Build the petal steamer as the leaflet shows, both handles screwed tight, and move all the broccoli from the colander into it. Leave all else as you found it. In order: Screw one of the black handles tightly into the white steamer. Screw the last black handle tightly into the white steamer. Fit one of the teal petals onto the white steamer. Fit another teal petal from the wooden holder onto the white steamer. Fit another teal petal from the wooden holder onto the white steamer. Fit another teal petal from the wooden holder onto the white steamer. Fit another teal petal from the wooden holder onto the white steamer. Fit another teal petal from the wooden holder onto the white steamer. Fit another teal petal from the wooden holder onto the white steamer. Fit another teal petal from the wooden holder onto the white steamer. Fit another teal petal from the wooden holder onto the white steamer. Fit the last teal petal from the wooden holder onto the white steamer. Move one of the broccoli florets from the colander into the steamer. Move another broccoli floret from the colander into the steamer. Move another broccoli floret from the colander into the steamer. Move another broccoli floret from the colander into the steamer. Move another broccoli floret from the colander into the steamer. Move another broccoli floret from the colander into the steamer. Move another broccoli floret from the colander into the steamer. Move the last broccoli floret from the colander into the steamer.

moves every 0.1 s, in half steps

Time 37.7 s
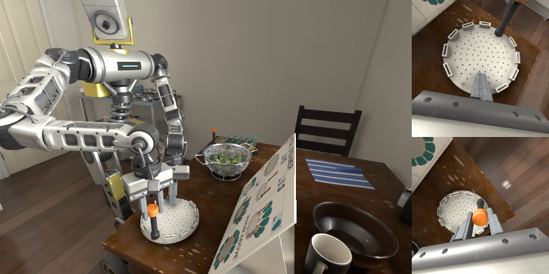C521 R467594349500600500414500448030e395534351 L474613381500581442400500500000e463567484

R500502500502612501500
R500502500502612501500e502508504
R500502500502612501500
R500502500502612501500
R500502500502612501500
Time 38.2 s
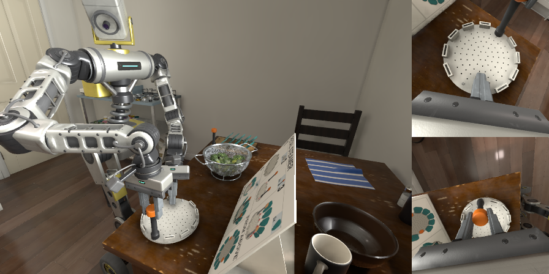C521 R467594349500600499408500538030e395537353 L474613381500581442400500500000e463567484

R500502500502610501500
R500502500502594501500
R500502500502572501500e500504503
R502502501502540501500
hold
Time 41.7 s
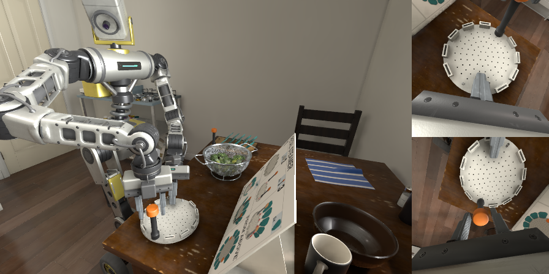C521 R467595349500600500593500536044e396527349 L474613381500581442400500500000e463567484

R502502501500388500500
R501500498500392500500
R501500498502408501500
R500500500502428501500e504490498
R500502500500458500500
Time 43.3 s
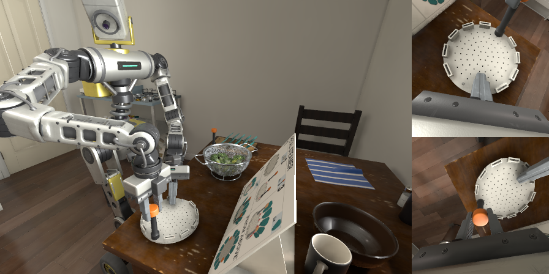C521 R467595349499600500560500580030e397525348 L474613381500581442400500500000e463567484

R501502498500608500500
R501502498500612500500
R501500498500612500500e500502500
R501500498500612500500
R501500498500612500500
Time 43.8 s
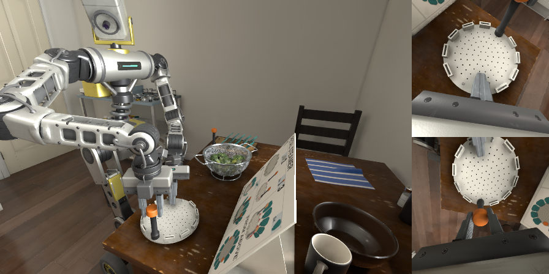C521 R467595349500600501600501490030e396527349 L474613381500581442400500500000e463567484

R500500500499612502500
R500500500499612502500
R500502500499612502500
R500502497499612502500e499504502
R500502497499612502500
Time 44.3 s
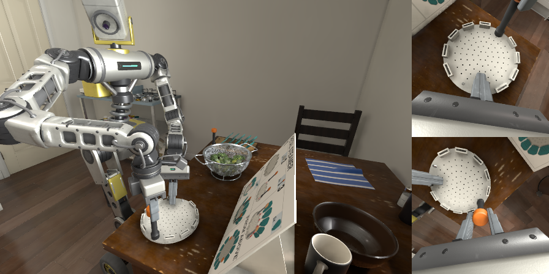C521 R467595349500600501551500414030e396530350 L474613381500581442400500500000e463567484

R500500500499612502500
R500500500499612502500
R501502498500612503500
R500502497500612503500
R500500500500612503500e502506504
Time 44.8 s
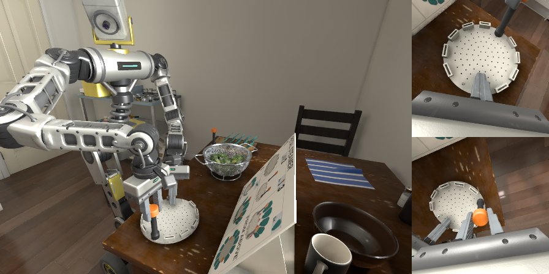C521 R467595349501600500443500418030e395533351 L474613381500581442400500500000e463567484

R500500500500612503500
R500500500500612503500
R498502499500612503500
R500500500500612503500
R500500500500612503500e504510505
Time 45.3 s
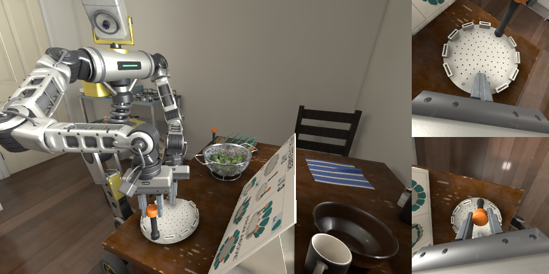C521 R467595349500600500400500508030e395536352 L474613381500581442400500500000e463567484

R500502500502612501500
R500500500502612501500
R500500500502602501500
R500500500502586501500
R500500500502558501500e502502501
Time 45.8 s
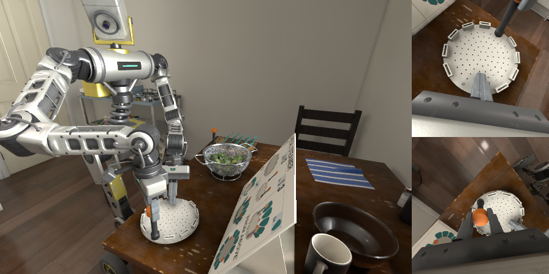C521 R467595349500600499449500586030e395540354 L474613381500581442400500500000e463567484

R500500500502526501500
hold
hold
R500500500502500501514
hold
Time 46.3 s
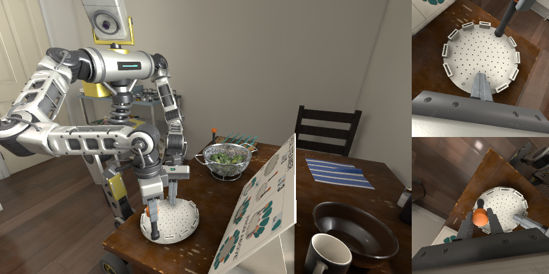C521 R467595349500600500460500592042e395539354 L474613381500581442400500500000e463567484

hold
R501502498
R501502498500494500500
R501502498500472500500
R501500498500444500500
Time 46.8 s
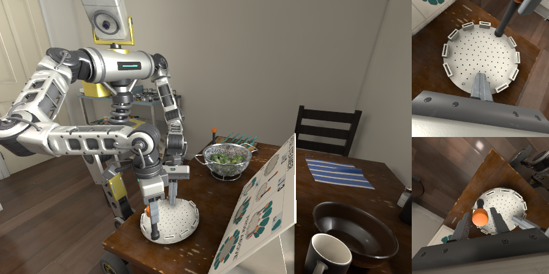C521 R467595349499600500456500590044e396539354 L474613381500581442400500500000e463567484

R500502500502416501500
R500502500502398501500
R501500498501390498500
R501500498501388498500
R498502499502388501500e499482492
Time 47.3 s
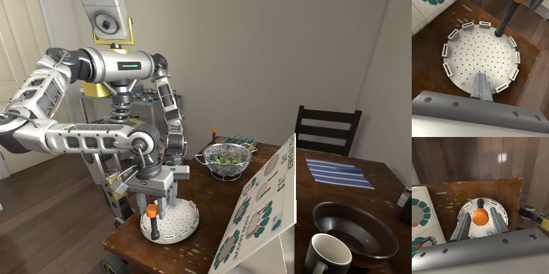C521 R467595349500600500401500515044e395536352 L474613381500581442400500500000e463567484

R500502500502388501500
R501500498501388498500
R501500498501388498500
R500502500500388500500
R500502500500388500500
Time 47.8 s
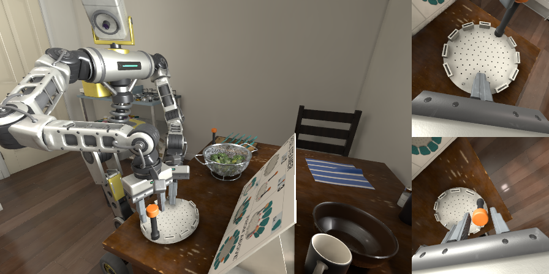C521 R467595349500600500430500429044e396533351 L474613381500581442400500500000e463567484

R501500498500388500500e502484494
R501500498500388500500
R501502498502388501500
R500502500502388501500
R501500498500388500500
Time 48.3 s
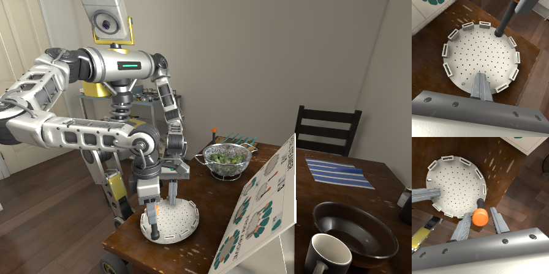C521 R467595349499600500536501407044e396530350 L474613381500581442400500500000e463567484

R500500500500388500500
R500502500501388498500
R501502498501388498500e499486494
R501500498500388500500
R501500498500388500500
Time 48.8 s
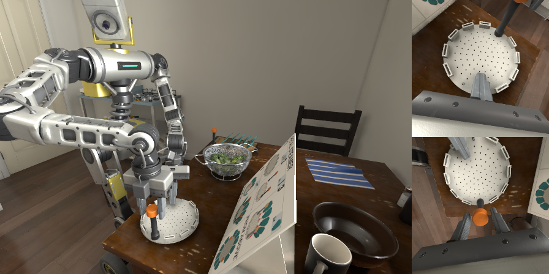C521 R467595349500600500599500484044e396527349 L474613381500581442400500500000e463567484

R500502500502388501500
R501502498500388500500
R501502498500388500500
R500500497500392500500
R500500500501406498500
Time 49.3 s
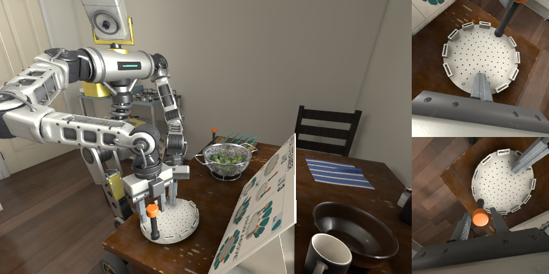C521 R467595349499600500564501577044e397526348 L474613381500581442400500500000e463567484

R500502500503428500500e502490497
R500502500502460501500
R501500498500486500500
hold
hold
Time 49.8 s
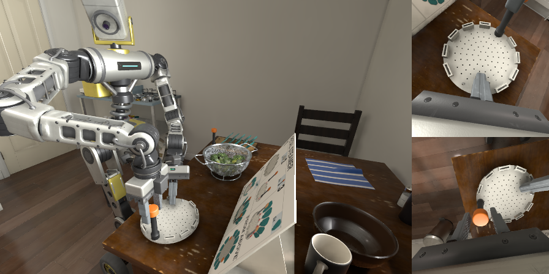C521 R467595349500600500534500594044e397524348 L474613381500581442400500500000e463567484

R501502498500500500460
R501502498500500500460
R501502498500500500469
hold
R501502498500506500500
R501502498500528500500
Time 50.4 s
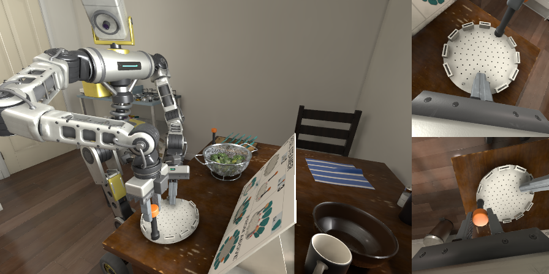C521 R467595349500600500535500594030e397524348 L474613381500581442400500500000e463567484

R501502498500556500500
R501502498500582500500
R501502498499600502500
R501502498499608502500
R500502500499610502500
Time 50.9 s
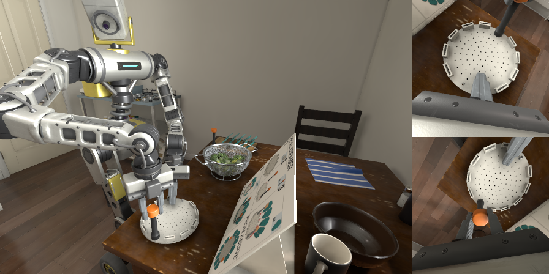C521 R467595349500600501590500543030e397527349 L474613381500581442400500500000e463567484

R500502500499612502500e502502501
R500502497499612502500
R498502499499610502500
R498502499499610502500
R498502499500612503500
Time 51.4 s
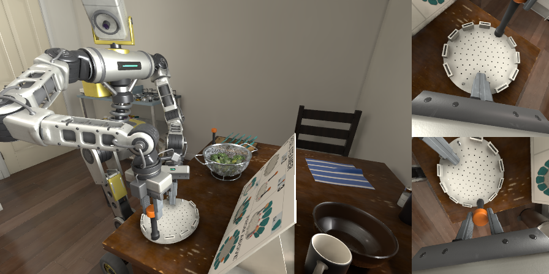C521 R467595349500600500583500444030e396528349 L474613381500581442400500500000e463567484

R500502500500612503500 L502512504
R498502499500610503500
R498502499500610503500e502504501
R498502499500612503500
R500502500500612503500
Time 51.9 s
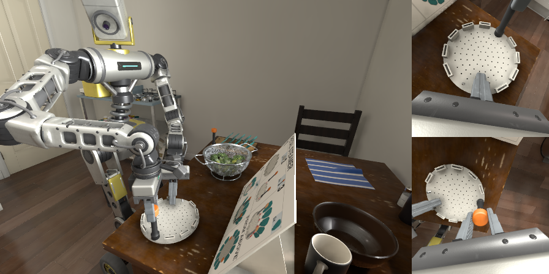C521 R467595349500600500505500400030e396531350 L474613381500581442400500500000e463567484

R500502500500610503500
R500502500502610501500
R500502500502610501500
R500502500502608501500e502506504
R500502500502594501500
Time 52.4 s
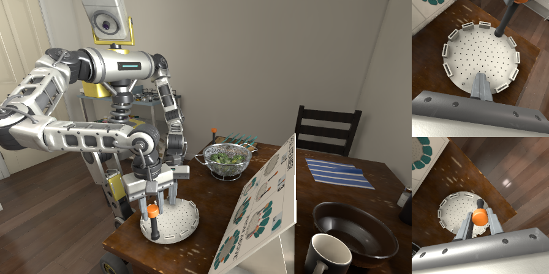C521 R467595349500600500413500452031e395534351 L474613381500581442400500500000e463567484

R501502498502574501500
R504502501500546500500
hold
hold
hold
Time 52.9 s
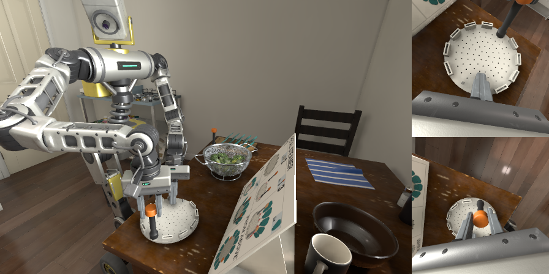C521 R466595348499600500401499483030e395534352 L475613381500581442400501500000e463567484

L500486507502500501540
L499458519502500501540
L499430539499504502540
L496426566496510502513
L497434592493516502500
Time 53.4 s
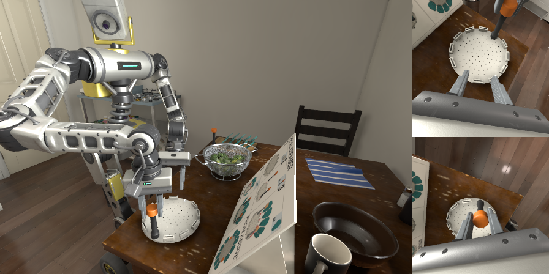C521 R467595349499600500401499485030e396535352 L474601389498581441400500504050e466569492

R500502500498502499500 L501442610490518503500
R489502505500514500500 L510450619490518503500
R477500511500530500500 L519456620492516504500e519498616
R467500518500544500500 L523460621493514502500
R465500524500554500500 L526462620493514502500
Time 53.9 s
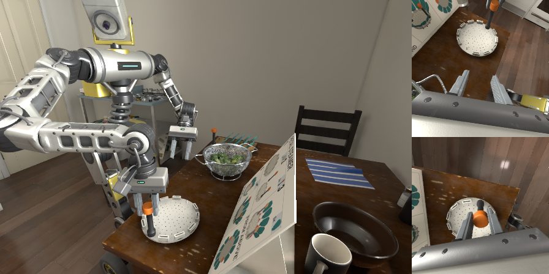C521 R463595351499600501400499505030e391535351 L477588421487576436402498518050e472570523

R467500528500558500500 L530466621493514502500
R472500532500558500500 L536470620493512502500
R477500535500560500500 L540474621494510501500
R481500536500558500500 L543476621494510501500e492428616
R485500531500548500500 L546480620496510502500e484422607
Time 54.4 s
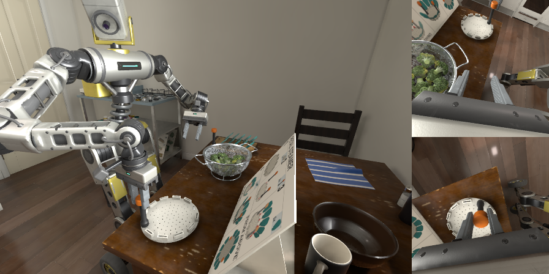C521 R456595360500600501417499555030e384537352 L487580453479572434404498528050e473555556

R491502523500534500500 L547484621496510502500e480416595
R496500512500520500500 L549486620494510501500e475420581
L551488619494508501500e471434563
Re500494497 L553492618496508502500
L554498619496510502500
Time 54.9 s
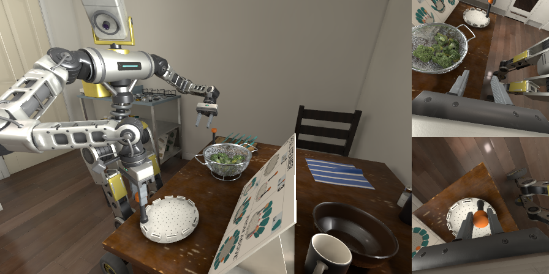C521 R454595363500600501427499568030e383537352 L500576485473569433407498536050e466536575

L554504619494510501500
L555512617494508501500
L557524616496508502500
L556538610496510502500
L550562594494512501500
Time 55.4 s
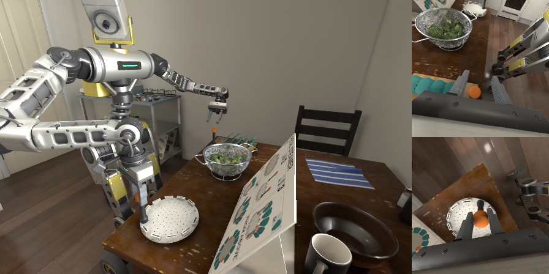C521 R454595363500600501427499568030e383537352 L515581516466565432410499544050e466534576

L542582575494510501500
L527582547496508502500
L513566522499506502500
L505538506500504500500
L502514501
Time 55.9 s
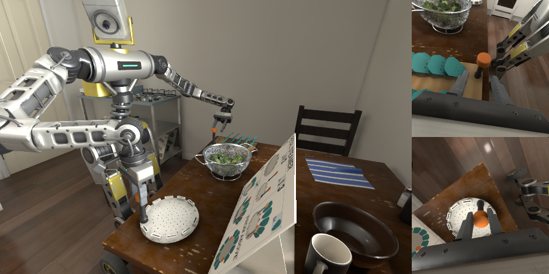C521 R454595363500600501427499568030e383537352 L521598527460562432414500550050e474542567

hold
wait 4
R499500502
hold
hold
L494514488
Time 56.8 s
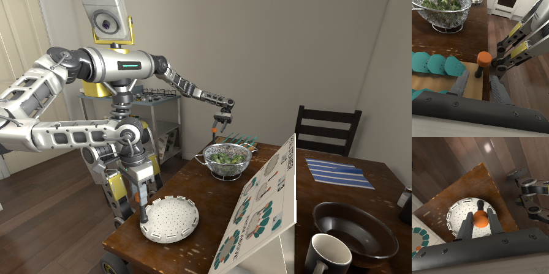C521 R454595363500600501427499569030e383537352 L521598527460562432414500550050e474542567

L486526475
L479534465
L478534462
L479532465
L482528470
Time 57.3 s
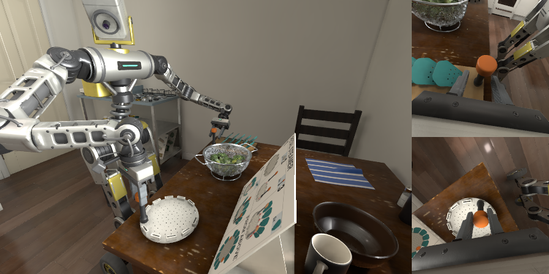C521 R454595363500600501427499569030e383537352 L517606519460562432414500550050e471547565

L490516483
hold
L500500500
hold
R500500500500498500528 L500500500500500500460
L500500500500500500460
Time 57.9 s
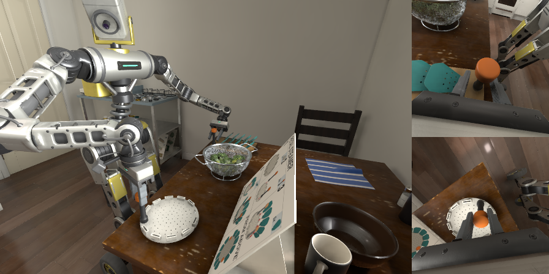C521 R454595363500600501427499568030e383537352 L515609516460562432414500550029e471548565

L500500500500500500471
hold
R500496500 L500496500
R500474500 L500480500
R502450501500498500500 L498460496500500497500e495476524
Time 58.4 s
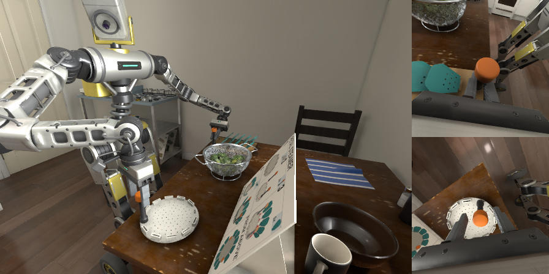C521 R454594363500600501427499568058e383536351 L515608516460562432414500550015e470547565

R504444505502488501500 L492442474499498494500
R506454509500472503500 L486434448499496494500
R509474514499454504500 L477436416499494492500
R512494521501438506500 L469444393498492489500
R513504522502432507500 L465450382497492488500
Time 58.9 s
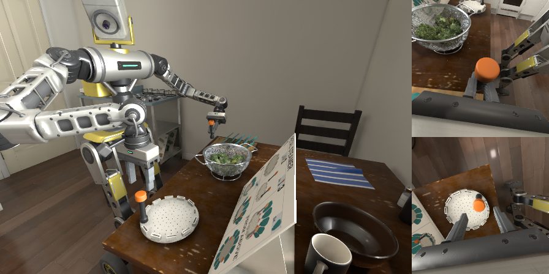C521 R456583366497600500412497547058e388534350 L511592502467565431412505547015e466542572

R513504522501432506500 L464452380497490488500
R515504523500432507500 L465458378497490488500
R514502525498430506500 L464462377497490488500
R515502523498430506500 L465468375497490488500
R515500523498432506500 L463474374498490486500
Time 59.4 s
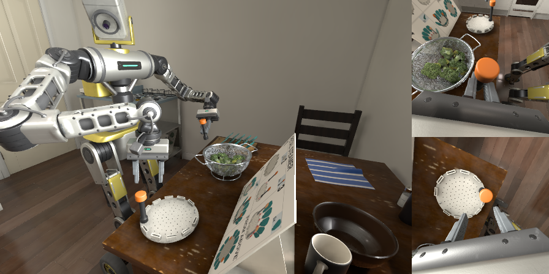C521 R459584372492600497402491483058e396535352 L501581470480566428410516540015e469548565

R517498525496432505500e530492502 L462482373498490486500
R517496527495430504500e530490502 L462490373498490486500
R516494529496430502500 L462500373498490486500
R516494529496432502500 L464506377498492486500e492564385
R518494530493432502500 L472510400498494489500
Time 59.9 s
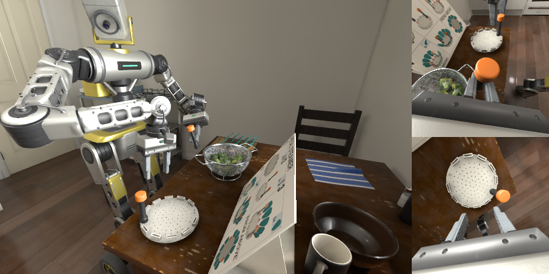C521 R464583379493599488432486428058e404533353 L490578436495566425409528531015e472565540

R521492533493432502500 L479510427500494490500
R521490535494432501500 L488508462
R520488537494432498500 L496504485
R519484539494432498500
R521480543494430498500
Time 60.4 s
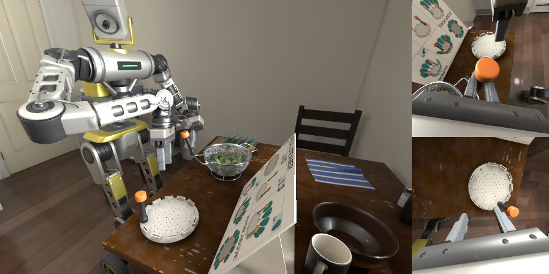C521 R470580389505598479495480402058e412531355 L487580423501566425410533528015e470569530

R520478547495430496500e526482504
R522476551495432496500e526482504
R520474554494432495500e528478506
R519470559495432494500e529480508
R520464564496432495500
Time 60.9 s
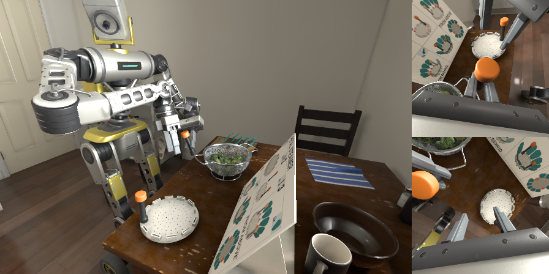C521 R475573404522596482554473420058e419526357 L487580423501566425410533528015e470569530

R518456570498432493500
R516450576498432493500
R515450578499436494500
R512458565499446494500
R507470548501462496500
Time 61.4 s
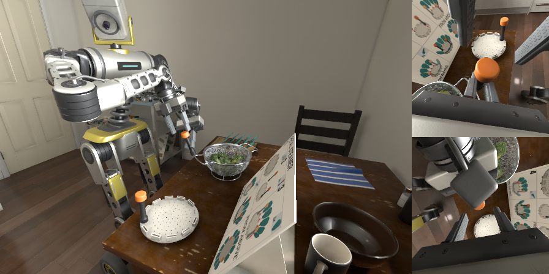C521 R480561423533594497588468465058e428520361 L487580423501566425410533528015e470569530

R504484525501480498500
R501494508
hold
hold
R507522500
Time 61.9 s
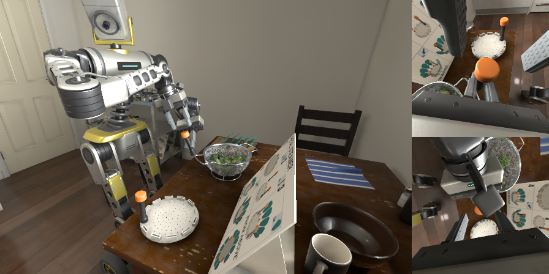C521 R480559426534594501590467473058e430519362 L487580423501566425410533528015e470569530

R516542499500502497500
R517550500
R517544500
R510528500
hold
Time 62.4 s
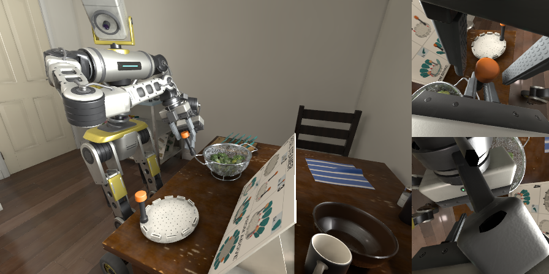C521 R484569426535594500590466472058e430525363 L487580423501566425410533528015e470569530

hold
hold
R500500500500500500460
R500500500500500500460
R500500500500500500460
R500500500500500500490
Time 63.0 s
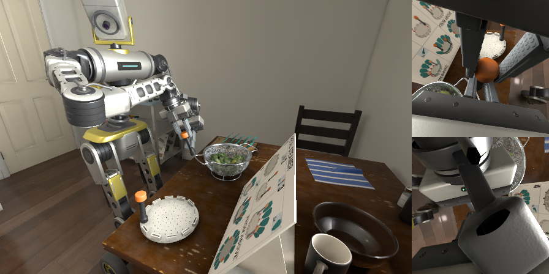C521 R484569426535594500590466472030e430525363 L487580423501566425410533528015e470569530

R500500500500500500490
R500500500500500500490
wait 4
L500500500500500500540
L500500500500500500540
L500500500500500500539
hold
hold
hold
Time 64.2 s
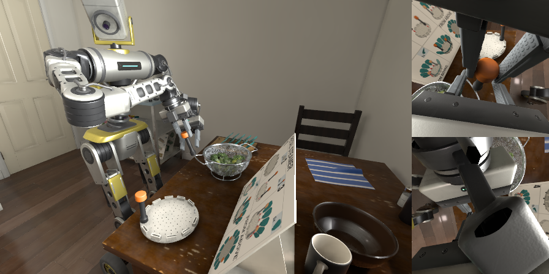C521 R484569426535594500590466472030e430525363 L487580423501566425410533528056e470569530

R496500485
R487500456
R490506433498486503500
R502516420494462508500
R514526416491444513500 L497500490502496504500
